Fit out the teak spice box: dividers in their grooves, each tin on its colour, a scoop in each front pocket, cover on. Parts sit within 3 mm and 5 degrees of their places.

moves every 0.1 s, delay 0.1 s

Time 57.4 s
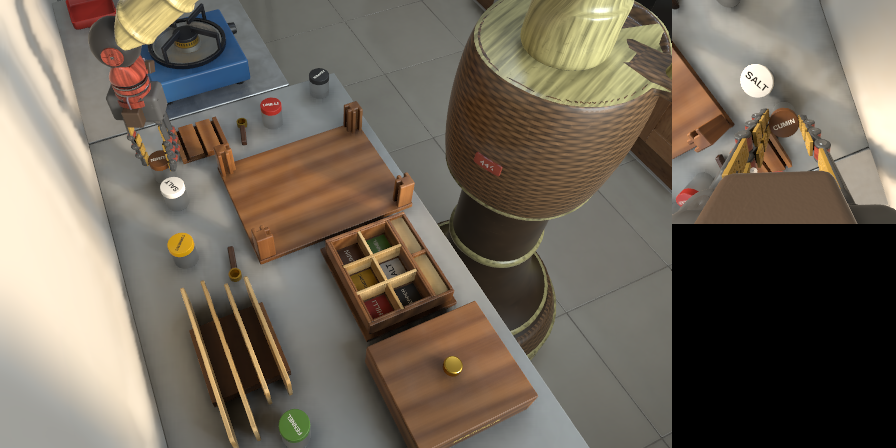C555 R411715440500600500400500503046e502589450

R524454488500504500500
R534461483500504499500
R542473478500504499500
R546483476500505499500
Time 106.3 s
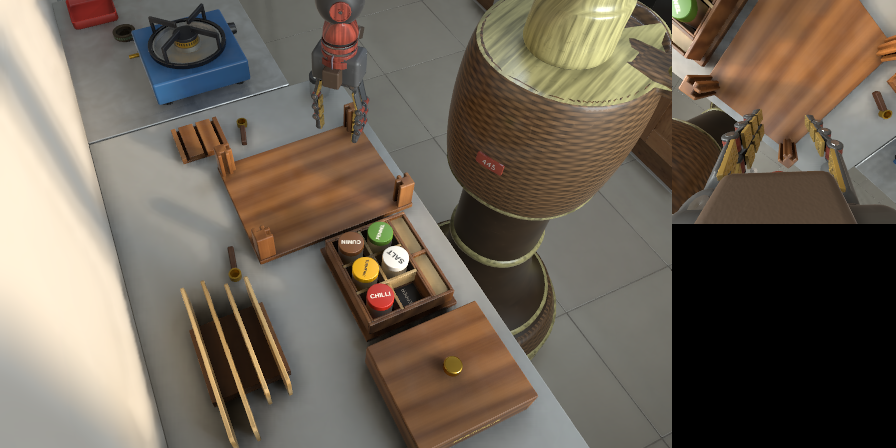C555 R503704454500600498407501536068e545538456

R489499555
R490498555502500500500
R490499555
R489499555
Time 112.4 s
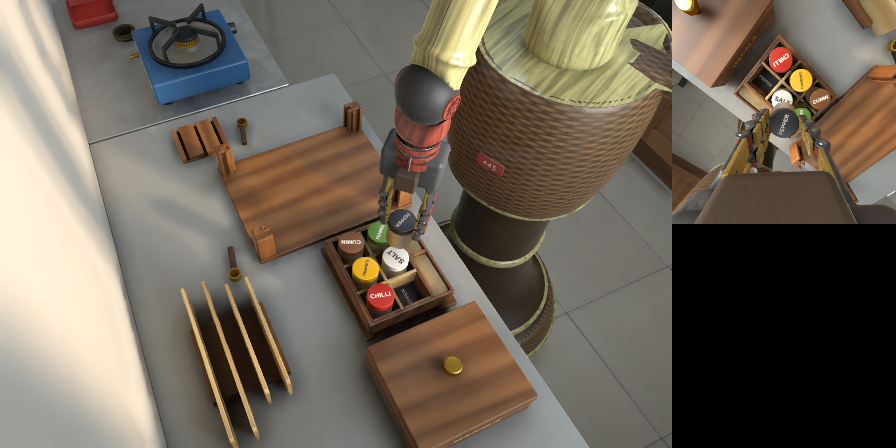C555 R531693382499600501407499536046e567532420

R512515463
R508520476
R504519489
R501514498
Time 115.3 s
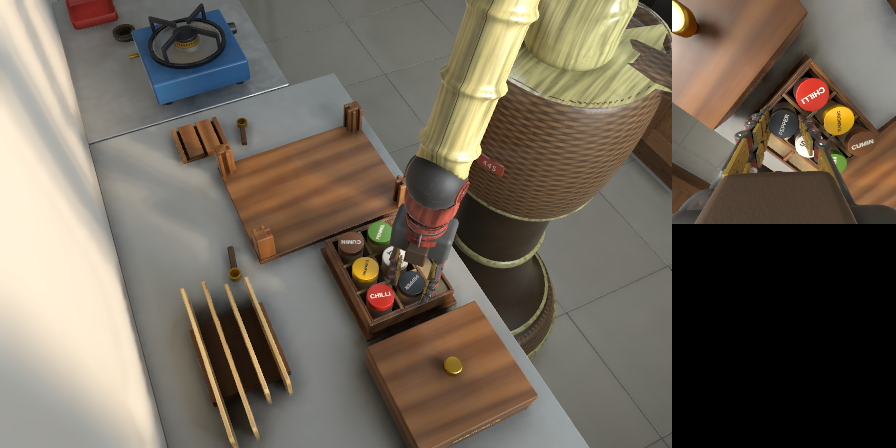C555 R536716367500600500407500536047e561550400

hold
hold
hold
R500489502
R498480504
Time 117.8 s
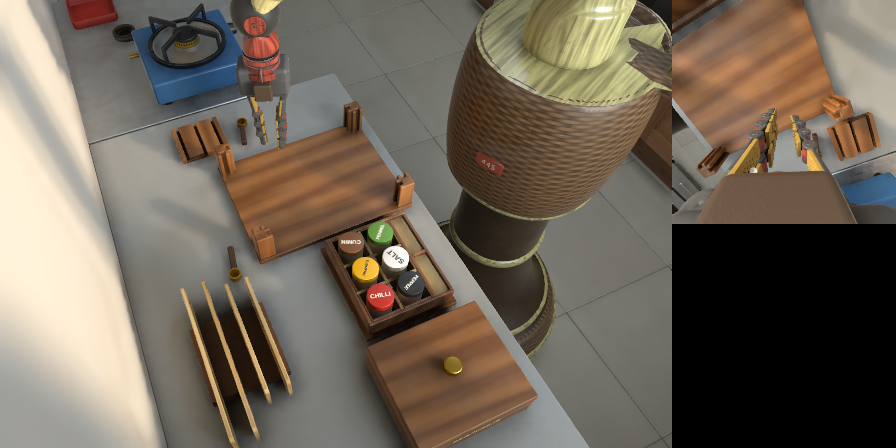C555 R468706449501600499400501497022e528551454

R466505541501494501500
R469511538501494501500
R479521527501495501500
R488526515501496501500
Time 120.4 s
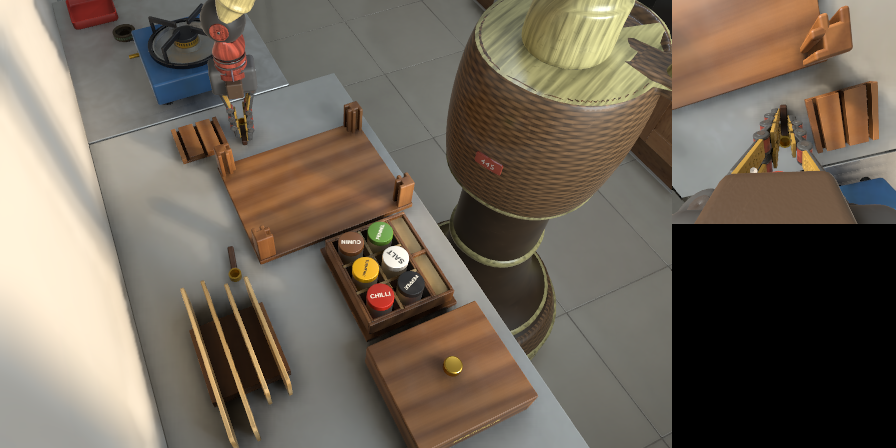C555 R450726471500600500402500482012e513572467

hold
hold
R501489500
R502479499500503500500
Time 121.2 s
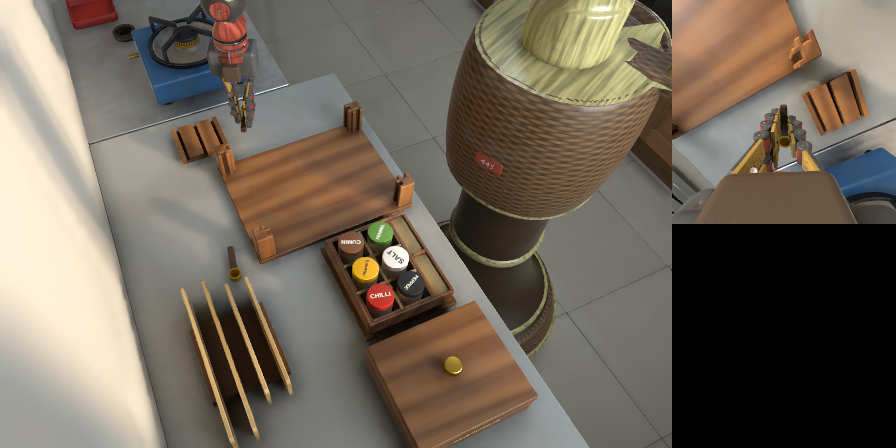C555 R453712468499600500400499508011e518562465

R533478474499533499500
R535485472499533499500
R536492470499533499500
R537495470499533499500
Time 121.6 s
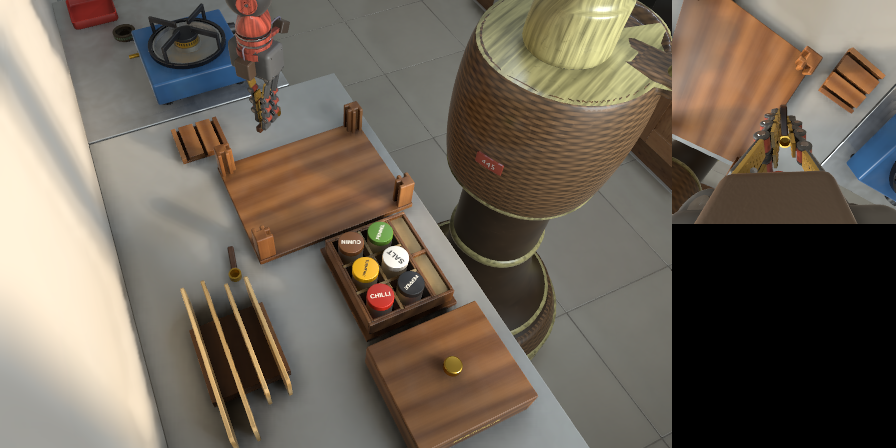C555 R467704457499600500417499556011e528550459

R538497470499533499500
R538498470499533500500
R537499470500533500500
R537499470499533499500
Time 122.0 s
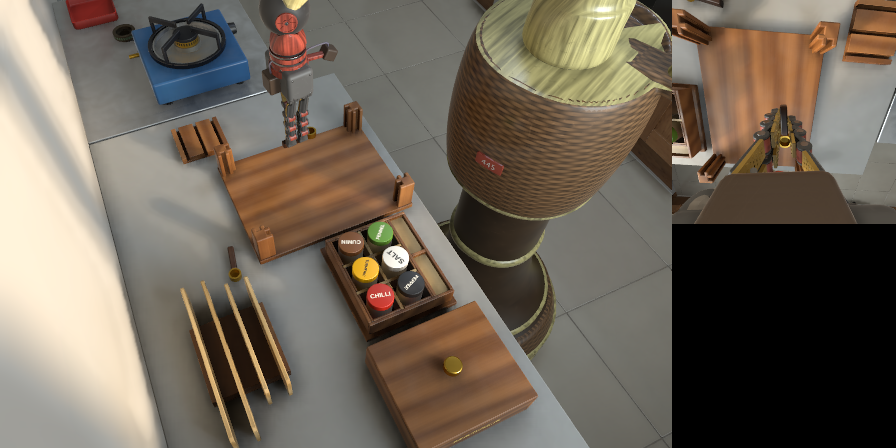C555 R483703443499600500454499589011e536544451

R537498469499533499500
R538498470499533500500
R538498470499533500500
R537498470499533500500
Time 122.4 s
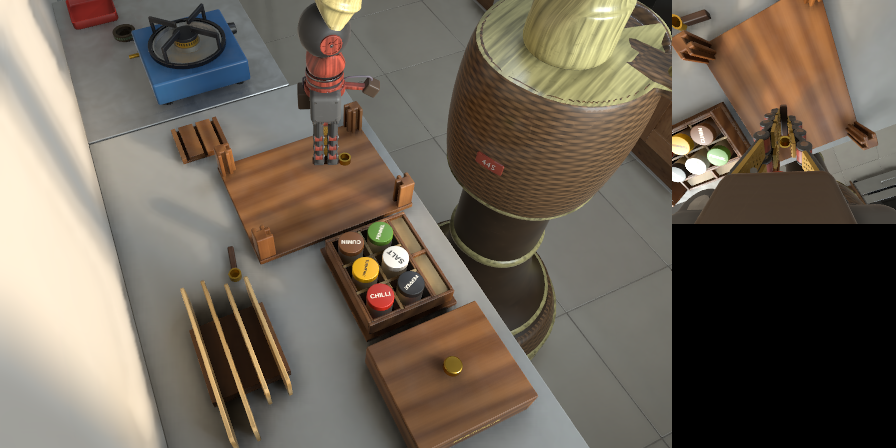C555 R499703430499600501502499600011e543540443

R537499470499533499500
R537499470499533499500
R537499469499533499500
R537500470499533500500
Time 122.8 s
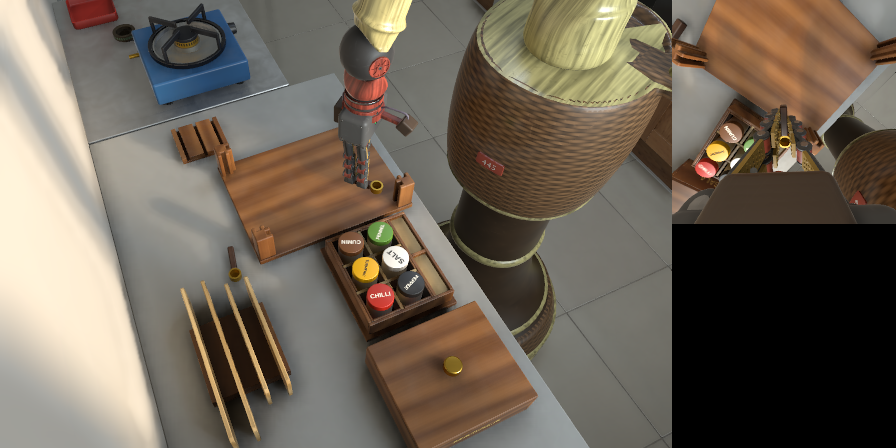C555 R515703416500600501550499587011e551537435

R537501470498533500500
R535502471498532499500
R531505475499527499500
R524508481499521499500
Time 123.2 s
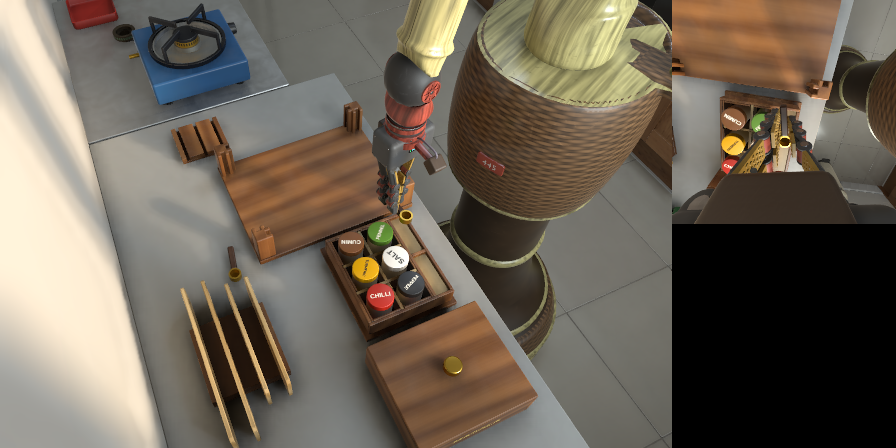C555 R531704403500600501585500553011e559537426

R513510489499512499500
R504511497
R500507501499501500500
hold
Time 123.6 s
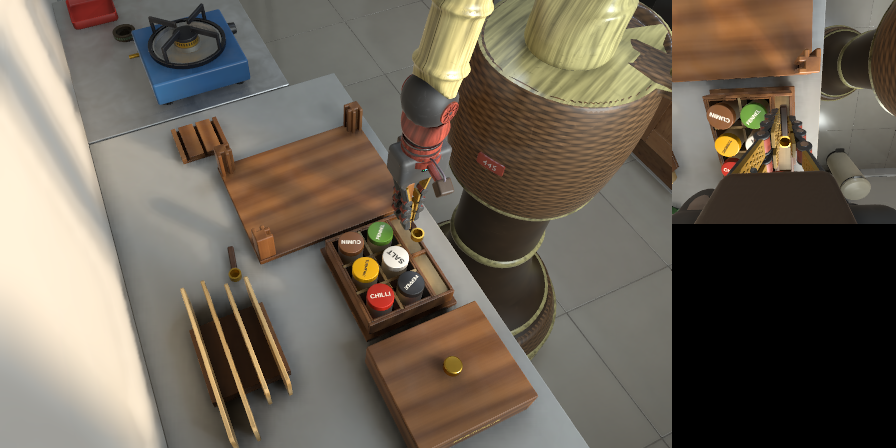C555 R536709399501600500592499540011e560540420

hold
hold
hold
hold
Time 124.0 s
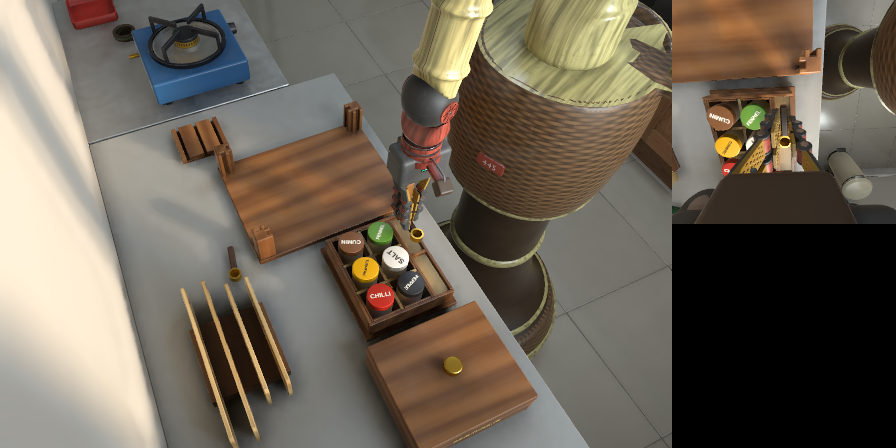C555 R536709399500600500592500540011e560540420

R499499501
R499499502
hold
hold
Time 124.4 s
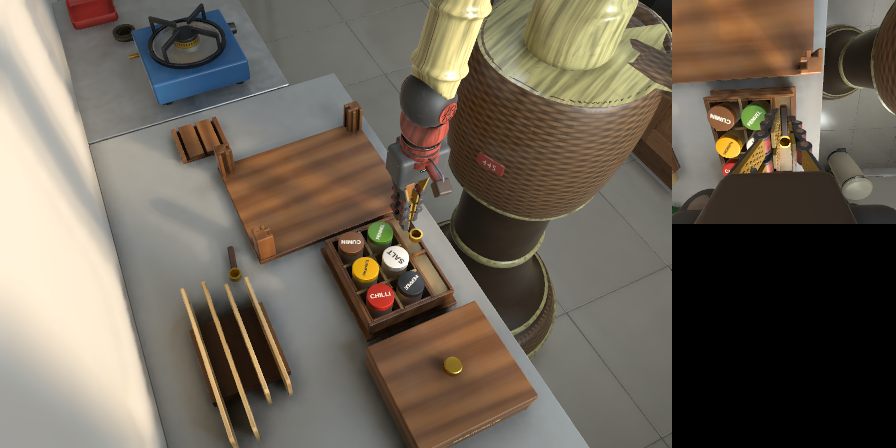C555 R535710399500600500592500540011e559540420

hold
R499503502
R498507502
R499508502
R500507501
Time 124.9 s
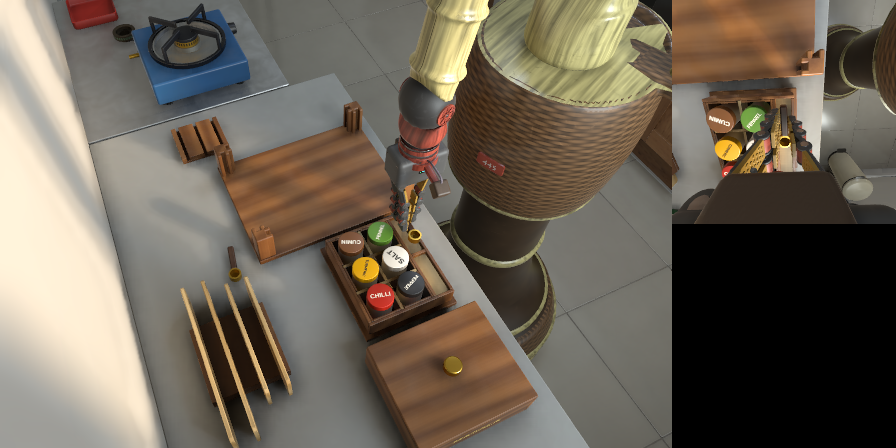C555 R535711400500600500592500540011e558542419

R501503501
hold
hold
hold
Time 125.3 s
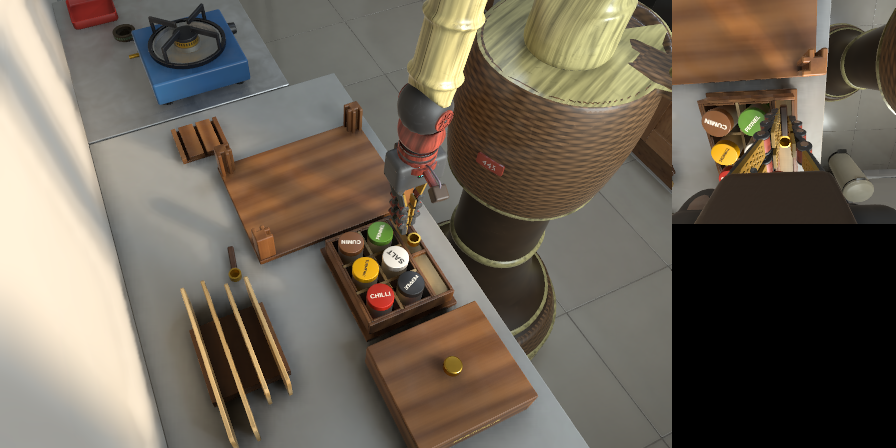C555 R535714400500600500592500540011e557543418

R500503501
R501508501
R501507501
R500503500
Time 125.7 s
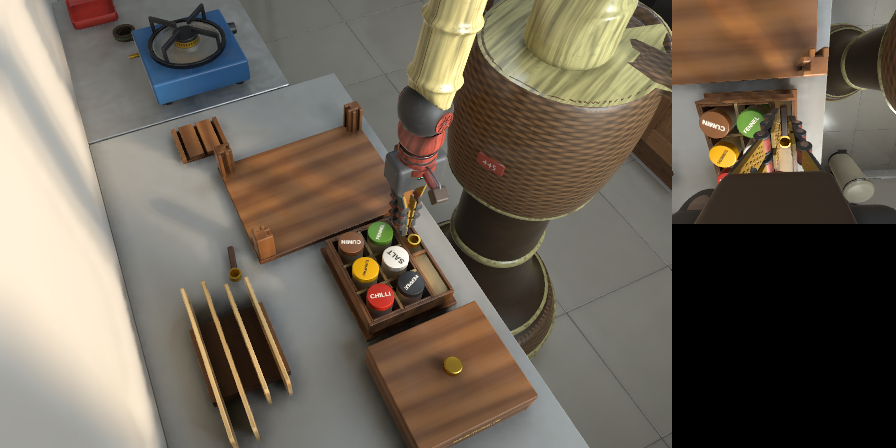C555 R535716400500600500592500540011e556545417

R500501501
R501501502500500500510
R501500501500500500507
hold
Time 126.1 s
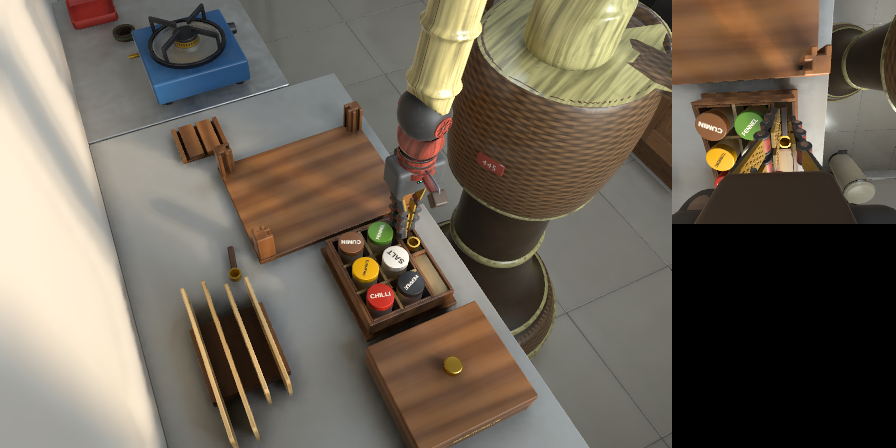C555 R535717400500600500592500540011e555546417

hold
hold
hold
hold
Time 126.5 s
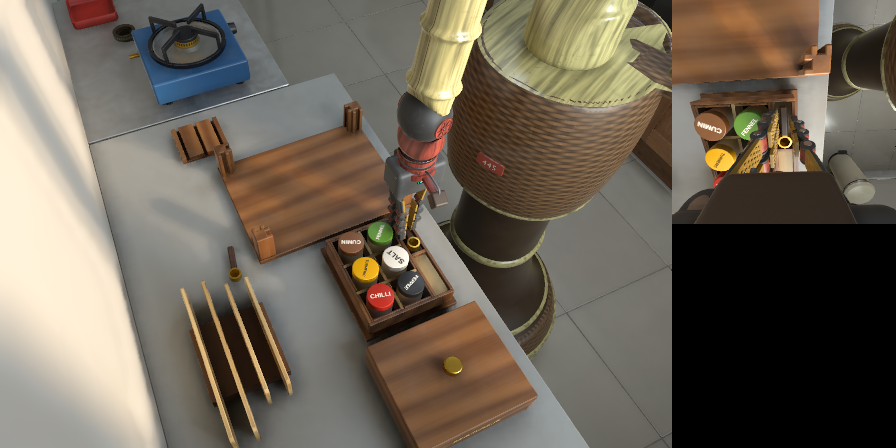C555 R535717400500600500592500540018e555546417

hold
hold
hold
R501499502
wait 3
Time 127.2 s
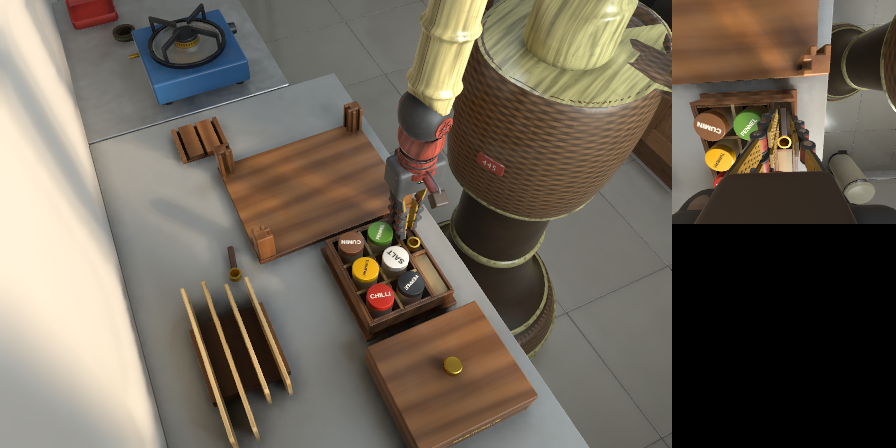C555 R535717400500600500592500540018e555546417

R500490501
R499480501500500500510
R491469500
R481464498500501500500
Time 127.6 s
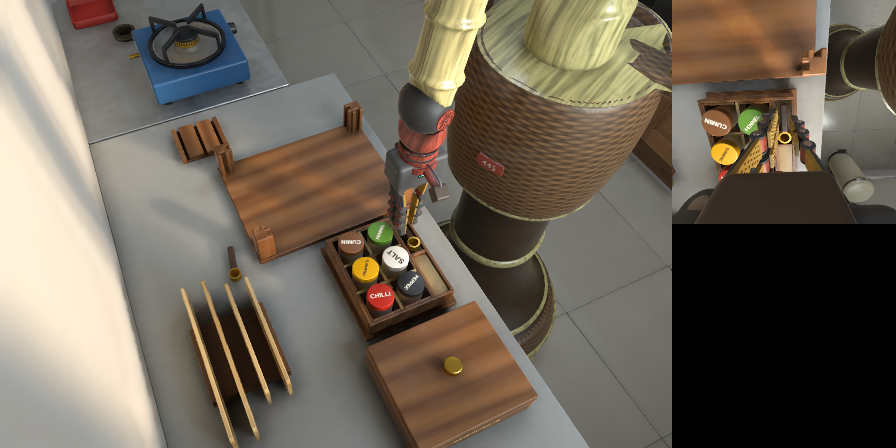C555 R535712400500600500592500540018e557543418

R466470496500502500500
R453482494500503500500
R447493493
R446497493501502500500
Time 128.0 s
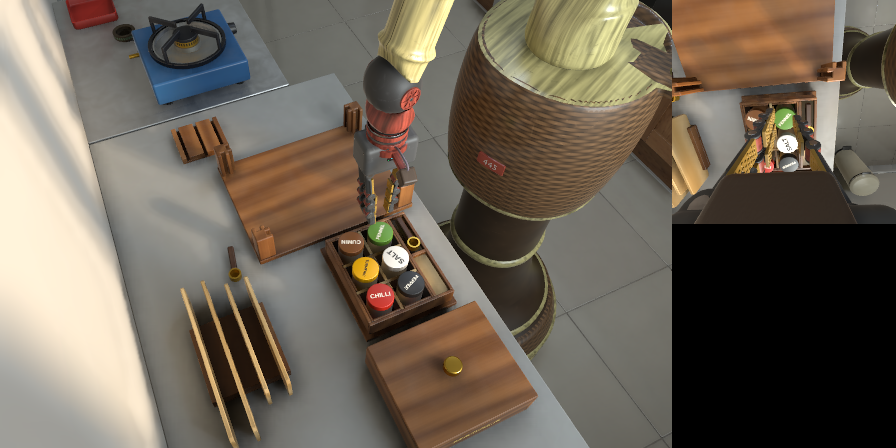C555 R518701397500600500593500537028e557537424

R448498494500503500500
R449498494500503501500
R449498495500502501500
R448498494500502501500
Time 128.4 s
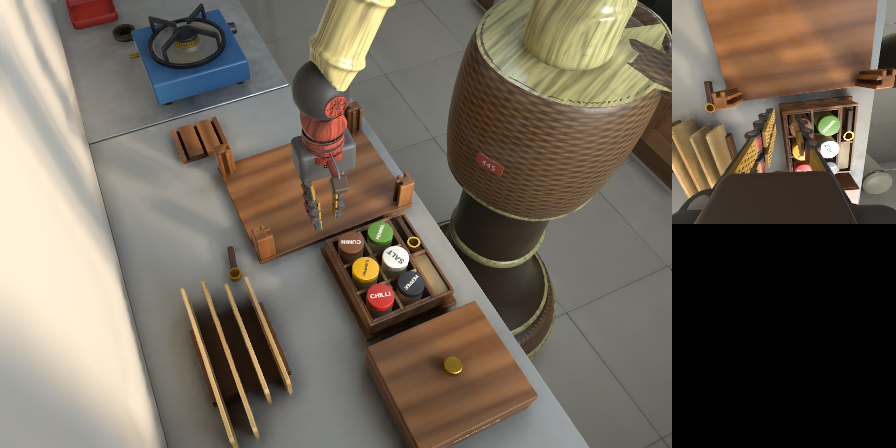C555 R495701394501600500594499533028e546543424

R448498493500502501500
R448499493500502501500
R449500493500503501500
R450504493
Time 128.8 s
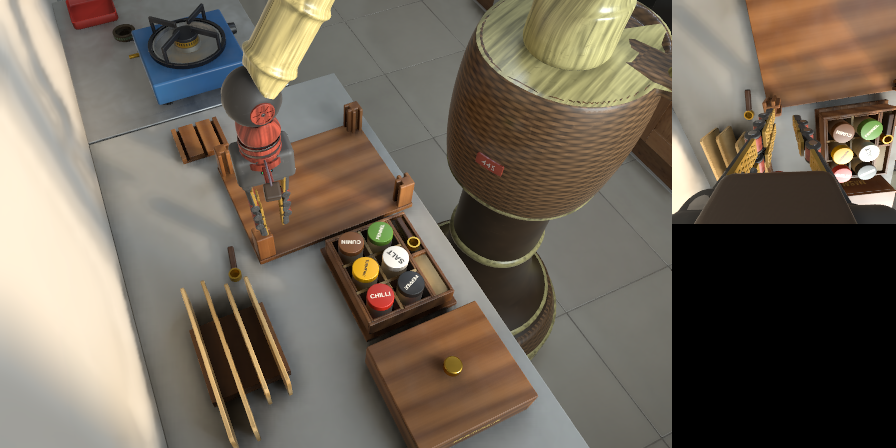C555 R474701391501600500595499531028e534551423

R457515494499502502500
R466527495499502502500
R481533497500502501500
R492531498500502501500
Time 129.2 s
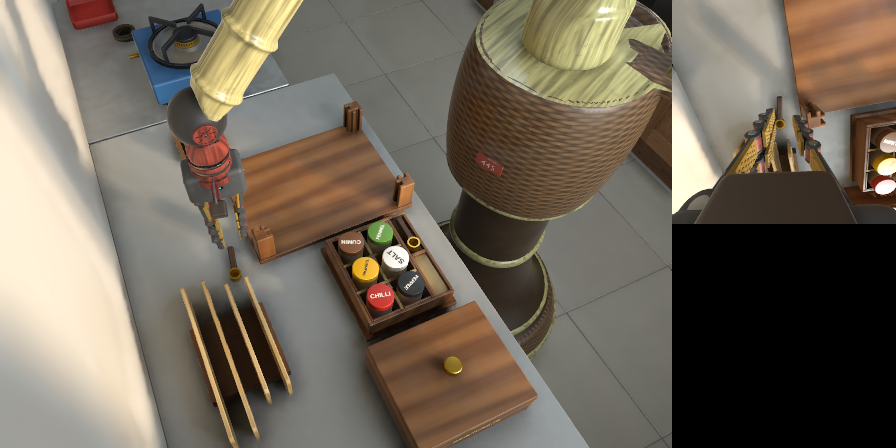C555 R453711389501600500596499527028e523565421

R500523500
R503513500
R503505500
hold
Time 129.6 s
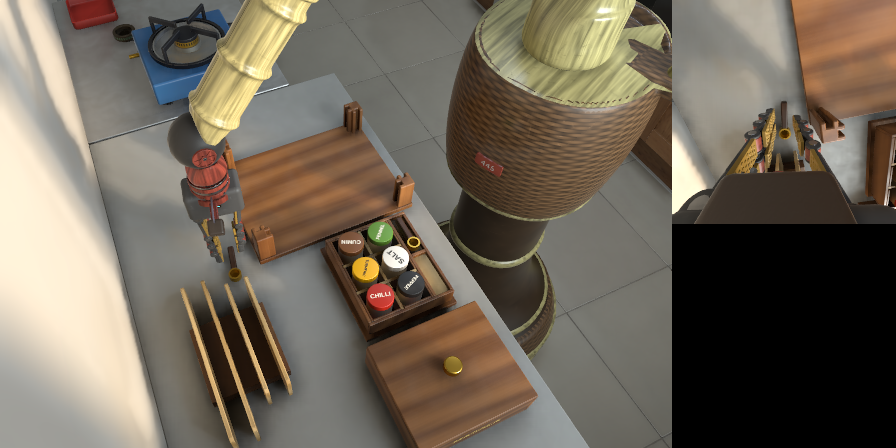C555 R453720388501600500597499526028e519574420

R501498500
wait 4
R502497499
hold
hold
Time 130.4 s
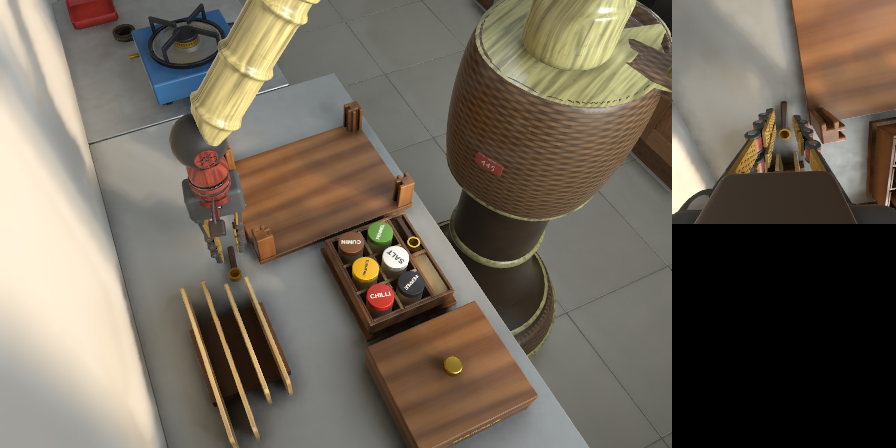C555 R453720388500600500597500526028e519574419

hold
R502502500
R502505500500501500500
R502509500500502500500
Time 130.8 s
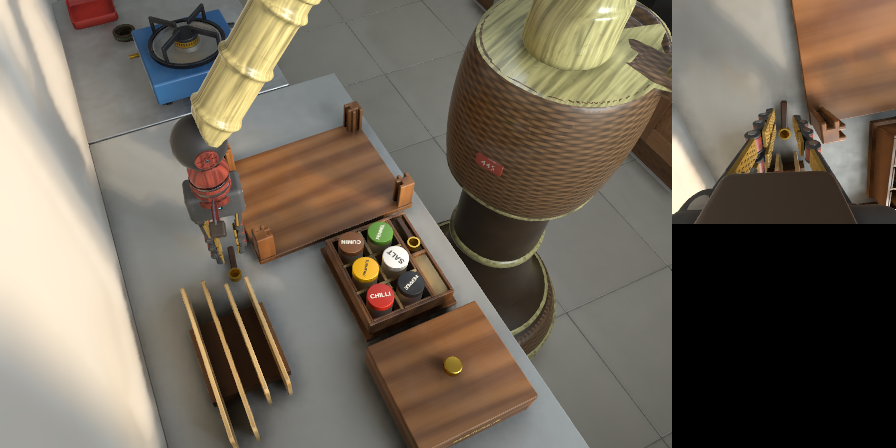C555 R453721388501600500597499526028e519575419

R501511500500502501472
R502510500
R502505500
R501500500
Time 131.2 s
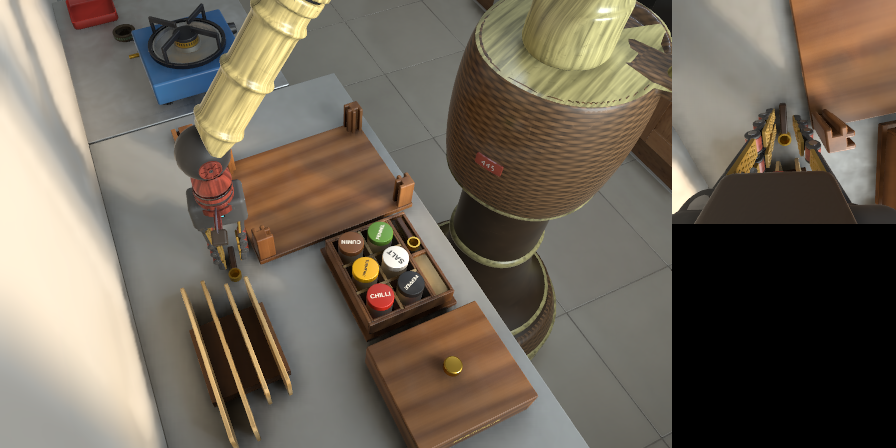C555 R453726388500600500597500524028e518578419

hold
hold
hold
hold
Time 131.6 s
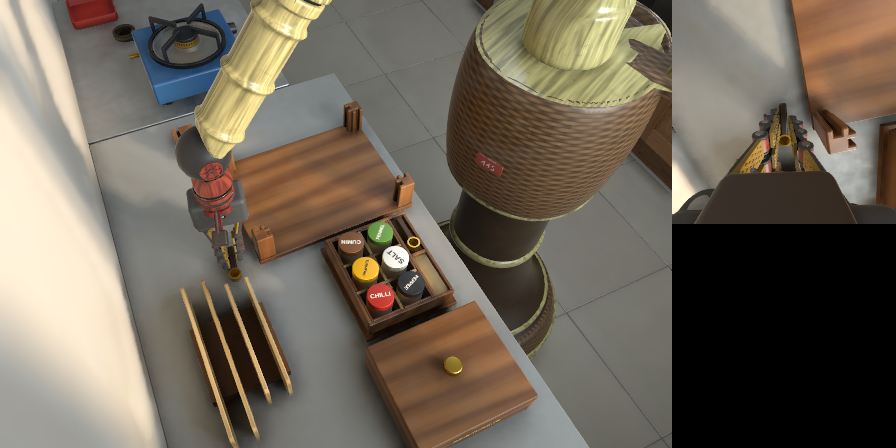C555 R453726388500600500597500524012e518579419

hold
R501490500
R502480500
R504465500500499500500
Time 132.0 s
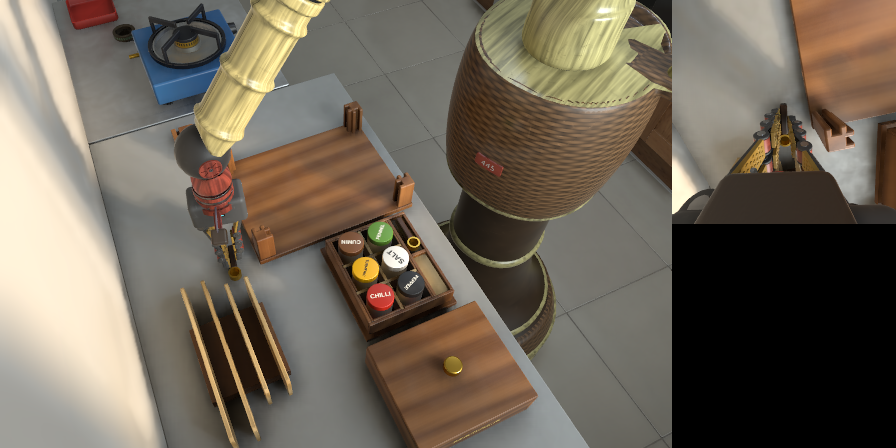C555 R453724388500600500597500524011e518578419

R508456500500498500500
R516451498500497500500
R528456498
R539470496501498499500
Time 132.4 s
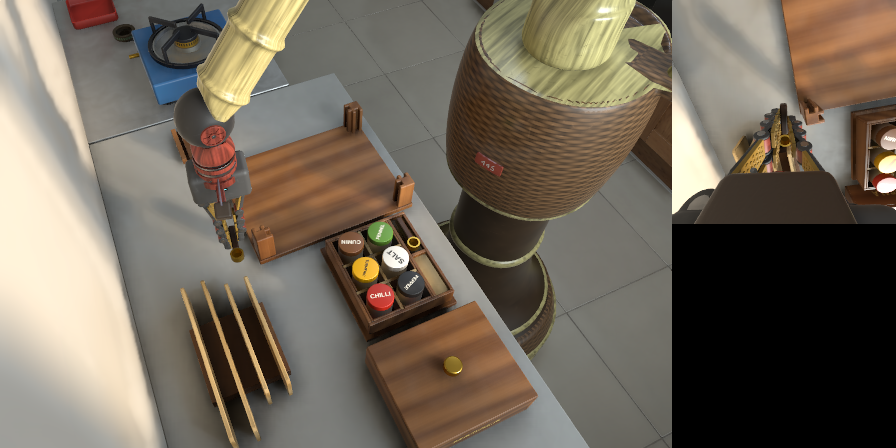C555 R458706388499600499596501527011e524564421

R548484495501497499500
R553494494500497499500
R554497494500498499500
R554499495500498499500
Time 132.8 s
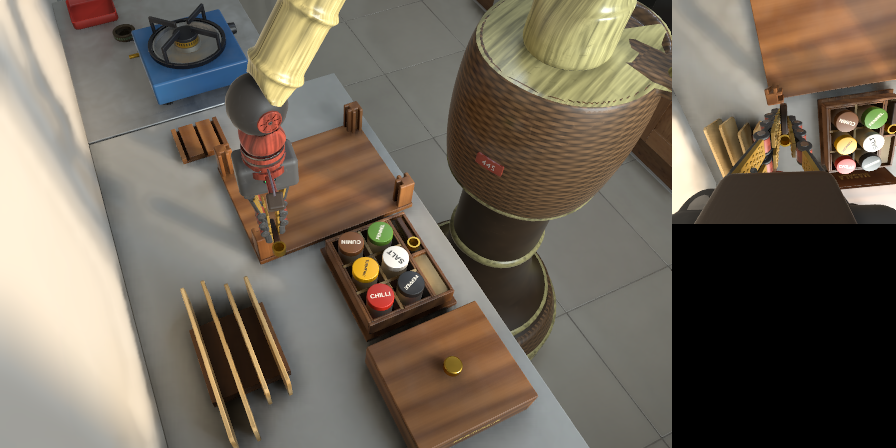C555 R478700385499600500595501530011e536551420

R554499495500498499500
R554498495500498499500
R553498495500497499500
R553499495500497499500
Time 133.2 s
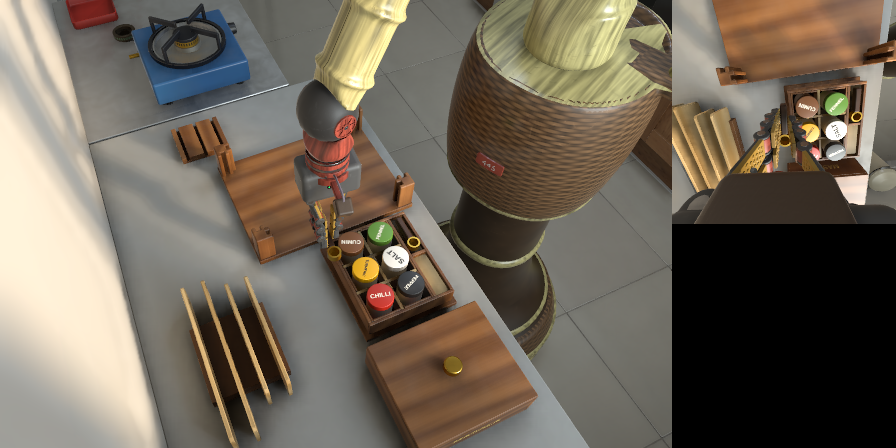C555 R502700383499600500594500533011e548543418

R553499495499498499500
R553499495499498499500
R553499495500497499500
R552502495500497499500
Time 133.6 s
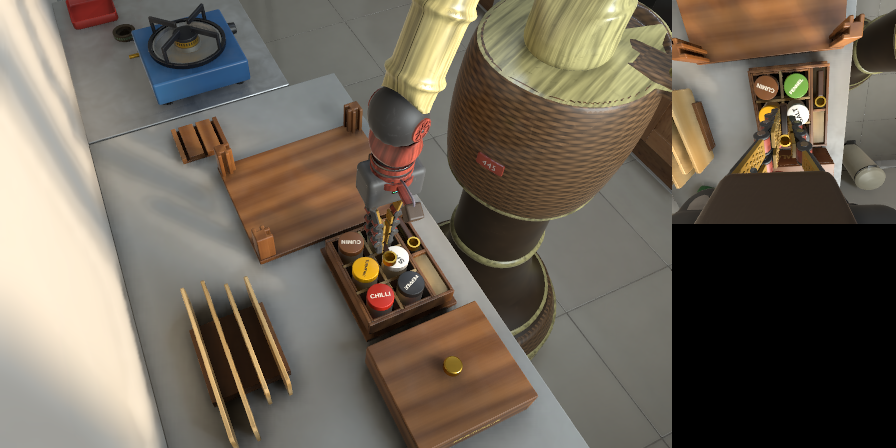C555 R525700380499600500593501537011e560538416

R548506495
R536514497500499499500
R523520499500498499500
R510519500499499499500
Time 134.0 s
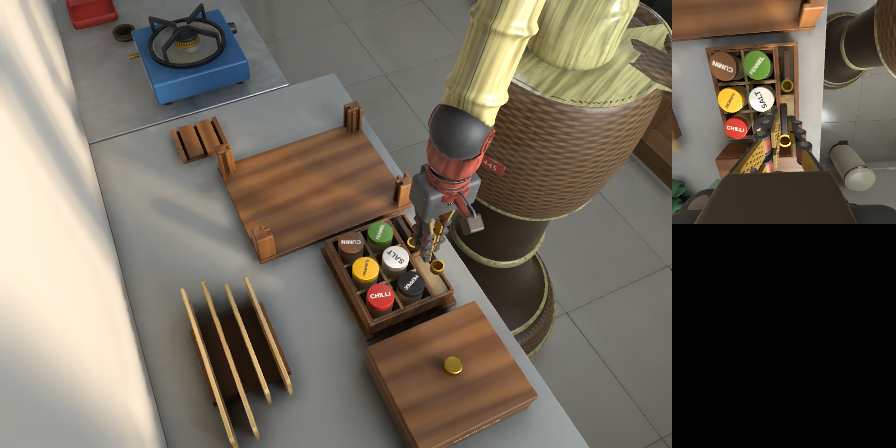C555 R543704378499600501592500540011e569538411

R502513501
R500505502
hold
R501498501
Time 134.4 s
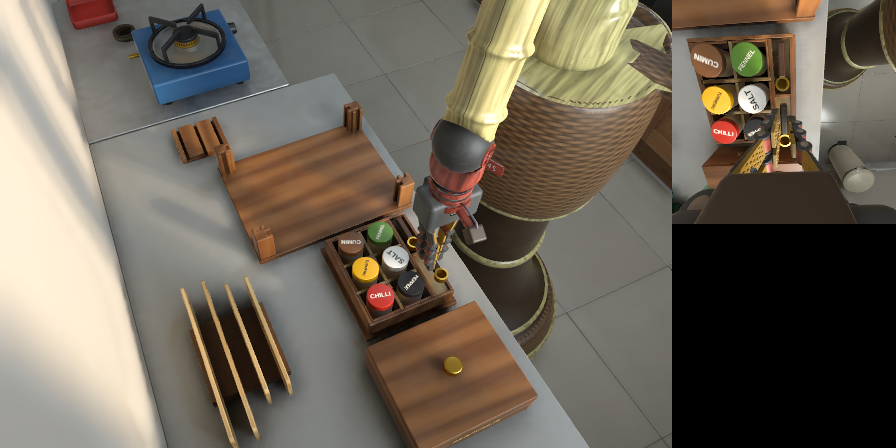C555 R545710378500600500592500540011e567542408

R500499501
hold
hold
hold
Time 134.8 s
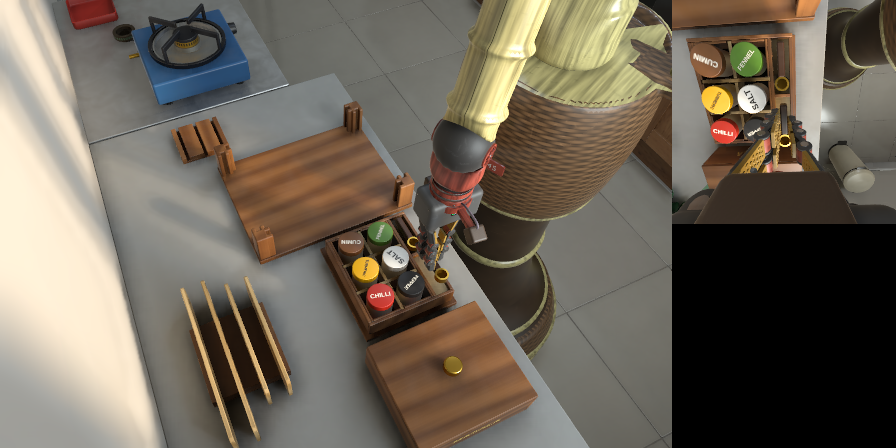C555 R545710378500600500592500540011e567542408

R498499502
hold
hold
hold
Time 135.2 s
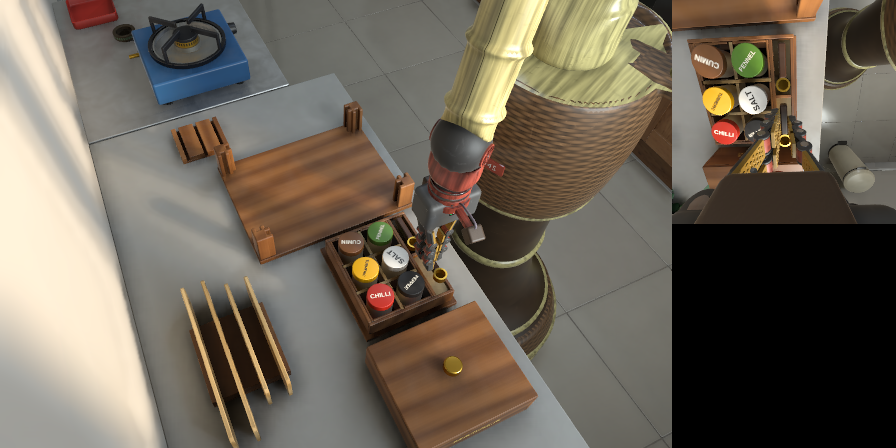C555 R544710378500600500592500540011e567542408

R500502501
R500506501
R500508501
R500506501
R501503501
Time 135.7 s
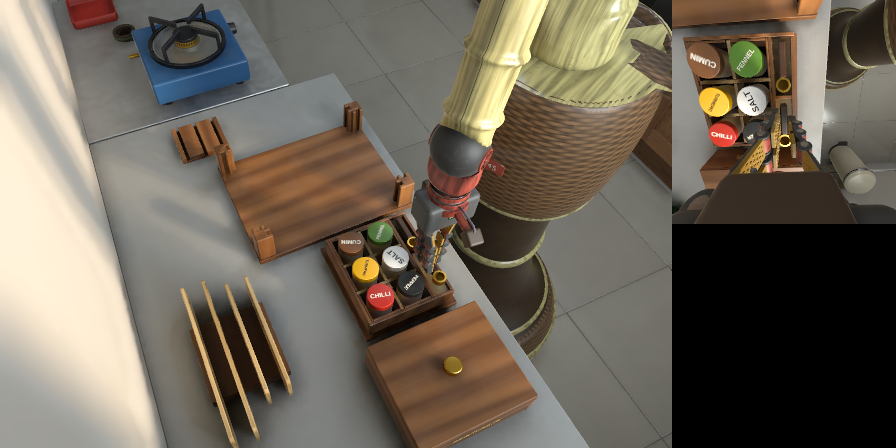C555 R544713378500600500592500540011e566544406

hold
hold
hold
hold
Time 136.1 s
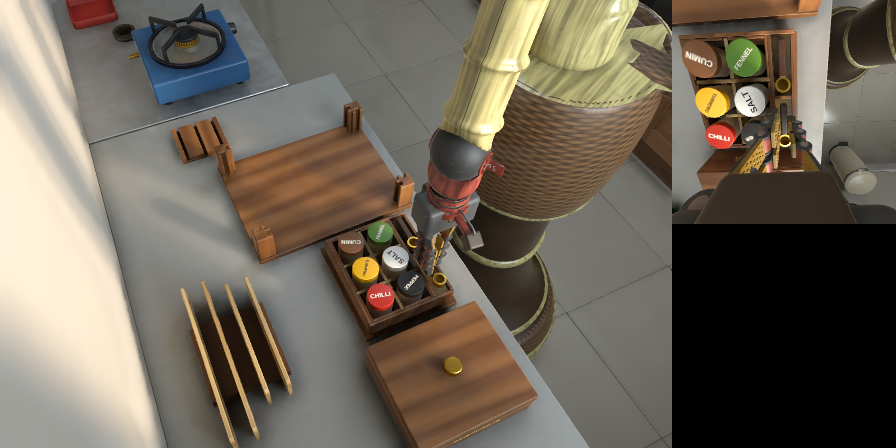C555 R545714378500600500592500540011e566545406

R499503501
R500507501
R500507501
R500504501
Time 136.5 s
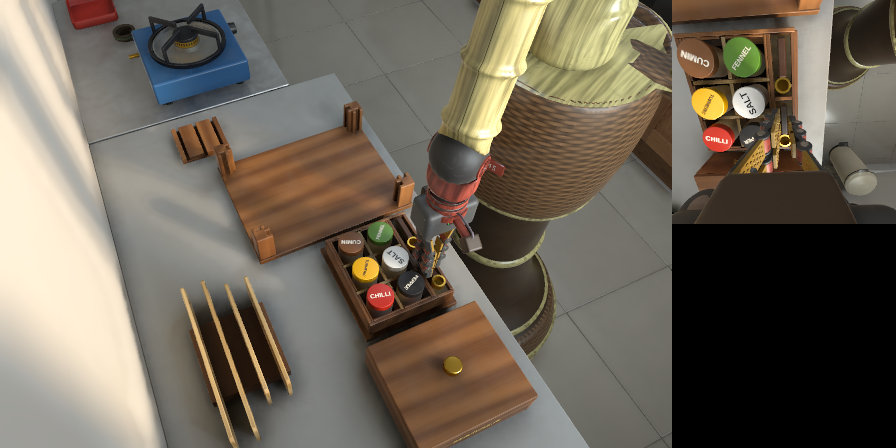C555 R545716378500600500592500540011e565547405

hold
R500501502500500500510
R500501502500500500507
hold
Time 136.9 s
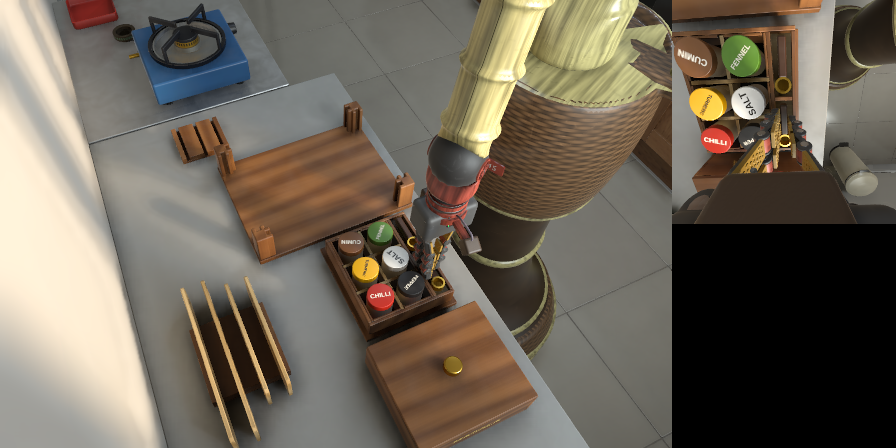C555 R544717378500600500592500540011e564548404

hold
hold
R500500501
hold
